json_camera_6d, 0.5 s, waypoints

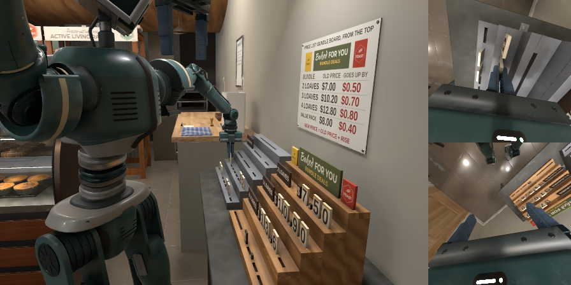R -52 -168 508, 0 98 22, 42 -20 89, 110. L 84 65 1425, 1 98 21, 100 -2 9, 5. Base. Camera 1288, 0 -98 -22
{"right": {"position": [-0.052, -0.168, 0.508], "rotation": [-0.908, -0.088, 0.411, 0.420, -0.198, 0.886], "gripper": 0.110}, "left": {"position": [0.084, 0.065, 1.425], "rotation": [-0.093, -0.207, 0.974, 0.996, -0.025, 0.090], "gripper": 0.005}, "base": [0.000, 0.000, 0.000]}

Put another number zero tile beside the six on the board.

{"right": {"position": [-0.052, -0.168, 0.508], "rotation": [-0.908, -0.087, 0.411, 0.420, -0.199, 0.886], "gripper": 0.110}, "left": {"position": [0.087, 0.027, 1.360], "rotation": [-0.093, -0.206, 0.974, 0.996, -0.024, 0.090], "gripper": 0.000}, "base": [0.000, 0.000, 0.000]}
